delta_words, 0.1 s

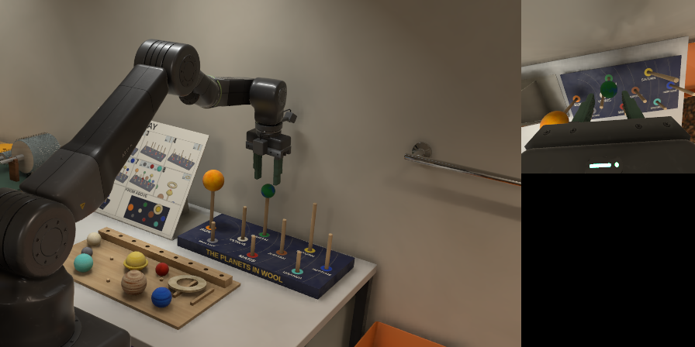R 57 535 1479, 5 100 7, 80 0 -60, 50. Base. Camera 731, 2 34 94, 100 -7 0

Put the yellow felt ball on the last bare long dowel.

R left 41 up 5 near 25 ccw 1 open 22 B500500500
